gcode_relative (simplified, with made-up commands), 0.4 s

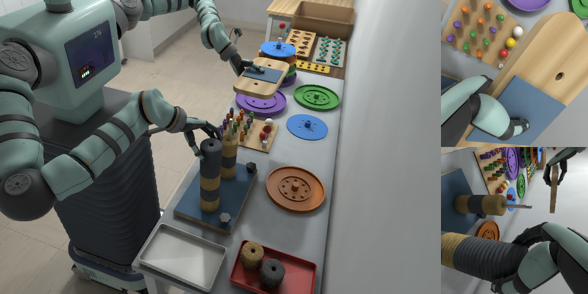R 477 -101 250, 62 -17 -77, 26 97 0, 54, tips 13 7 105, 18 73 105, 3 73 105. L 524 259 295, 99 -16 0, 0 0 100, 15, tips 12 -26 104, 17 -53 106, 3 -53 105. Base. Camera 672 -655 787, -21 71 -67, 95 32 4

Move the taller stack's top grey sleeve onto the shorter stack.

T1 G91 G1 X0.5 Y1.6 Z31.7 A0.0 B0.0 C0.0 S34.0
T1 M100 (thumb) 0.9 12.1 -1.6
T1 M100 (index) -0.7 -10.1 -1.1
T1 M100 (middle) 0.0 -7.4 -0.1
T2 G91 G1 X0.0 Y0.0 Z0.0 A0.0 B0.0 C0.0 S0.1
